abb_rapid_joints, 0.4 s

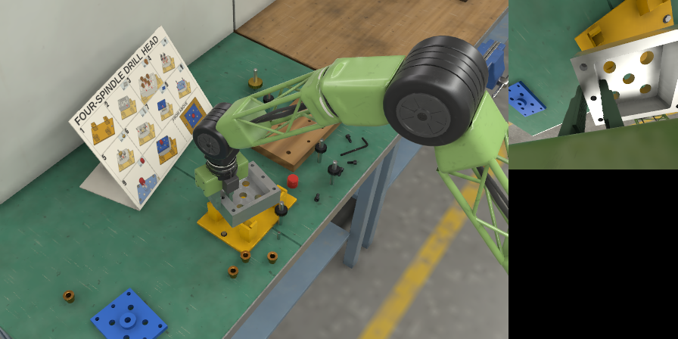R joints -2 38 93 1 48 25, 904 28 140, 2 2 -100, -41 -91 -2, 22. Torso joints 572. Base. Camera 426 695 1202, 33 -57 -75, -86 -51 0
MoveAbsJ [-1.6,37.9,93.0,1.2,47.8,24.8], vmax, fine, tool0;
g_MoveTo 21.7;
Set_torso [572.1];
Set_base [0.0,0.0,0.0];

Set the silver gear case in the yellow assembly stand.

MoveAbsJ [1.2,39.8,94.0,0.5,45.9,6.2], vmax, fine, tool0;
g_MoveTo 9.9;
Set_base [0.0,-0.2,0.0];
